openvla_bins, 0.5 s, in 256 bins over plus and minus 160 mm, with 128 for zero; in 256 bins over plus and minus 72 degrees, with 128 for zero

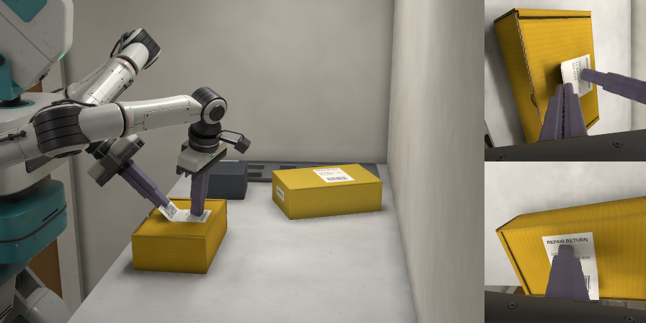R -99 105 1491, -12 84 53, -48 42 -77, 0. L -177 91 1496, 71 70 9, 69 -66 -30, 0. Base. Camera 1411, -1 -96 -28

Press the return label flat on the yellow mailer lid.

128 129 128 128 128 128 0 128 129 128 128 128 128 27 128 128 128
